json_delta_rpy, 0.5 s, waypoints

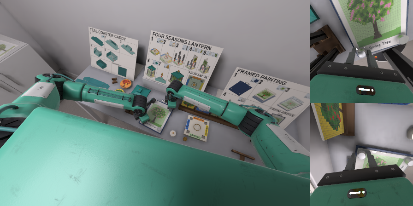R 523 19 41, 0 0 -100, -99 -13 0, 35. L 386 171 39, 0 0 -100, -69 -72 0, 35. Base. Camera 121 19 771, 48 13 -87, 26 -97 0

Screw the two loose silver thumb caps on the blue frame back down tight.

{"right": {"position": {"x": -0.5, "y": -0.1, "z": -0.1}, "rotation": {"roll": -0.1, "pitch": 0.2, "yaw": 40.7}}, "left": {"position": {"x": -1.0, "y": 0.1, "z": 0.0}, "rotation": {"roll": -0.1, "pitch": -0.2, "yaw": 41.4}}, "base": {"forward": -0.1, "left": 0.0, "turn_left": 0.0}}
